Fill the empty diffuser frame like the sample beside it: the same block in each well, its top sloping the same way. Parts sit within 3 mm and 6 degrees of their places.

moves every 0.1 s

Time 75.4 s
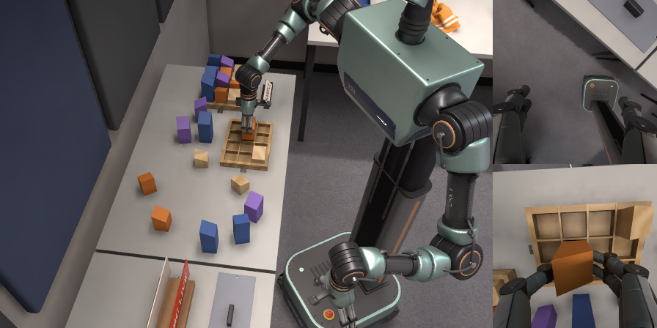C550 R503819567500600500487500401042t500471645i512530646m488530646e555718611 L557785373500600500456500590126t500575645i512426647m488426647e629752393

R501506500
R501507500
R500509500
R501511500
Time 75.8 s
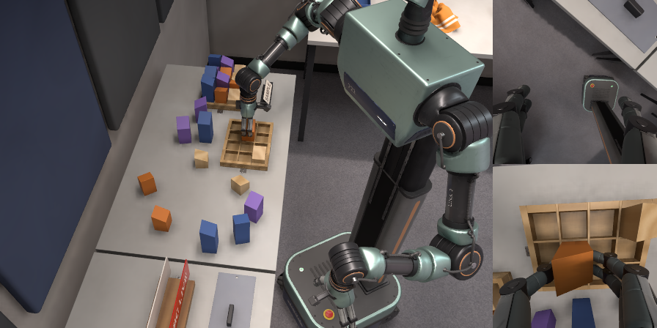C550 R503822567501600499487500401042t500471645i512530646m488530646e558723608 L557785373500600500456500590126t500575645i512426647m488426647e629752393

R501507500
hold
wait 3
R502499500
hold
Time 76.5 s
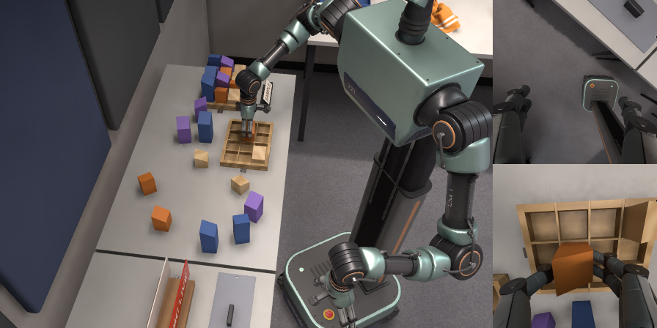C550 R503824567500600500487500401042t500471645i512530646m488530646e560726607 L556785373500600500456500590126t500575645i512426647m488426647e629752393

hold
hold
Rt500513497i500489498m500489498
Rt500499500i500499500m500499500
Rt500499500i500501500m500501500
